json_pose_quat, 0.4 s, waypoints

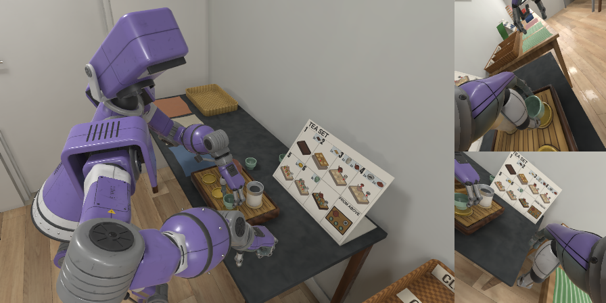R 381 -305 938, -1 0 -100, 95 32 -1, 74, tips 15 2 125, 23 92 126, 6 91 125, -10 40 66. L 388 -10 860, 0 0 -100, -49 87 0, 44, tips 15 -16 124, 24 -76 125, 6 -76 126, -10 -43 56. Base. Camera 185 -762 1636, 19 79 -59, 98 -21 3
{"right": {"position": [0.381, -0.305, 0.938], "rotation": [0.004, -0.581, -0.814, 0.001], "gripper": 0.074, "thumb": [0.015, 0.002, 0.125], "index": [0.023, 0.092, 0.126], "middle": [0.006, 0.091, 0.125], "ring": [-0.010, 0.040, 0.066]}, "left": {"position": [0.388, -0.010, 0.860], "rotation": [0.001, -0.253, 0.967, 0.001], "gripper": 0.044, "thumb": [0.015, -0.016, 0.124], "index": [0.024, -0.076, 0.125], "middle": [0.006, -0.076, 0.126], "ring": [-0.010, -0.043, 0.056]}, "base": [0.000, 0.000, 0.000]}

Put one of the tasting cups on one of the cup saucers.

{"right": {"ring": [-0.010, 0.041, 0.065]}, "left": {"position": [0.388, -0.010, 0.854], "rotation": [-0.001, -0.251, 0.968, -0.002], "gripper": 0.030, "thumb": [0.016, -0.028, 0.123], "index": [0.023, -0.071, 0.125], "middle": [0.006, -0.070, 0.124]}}
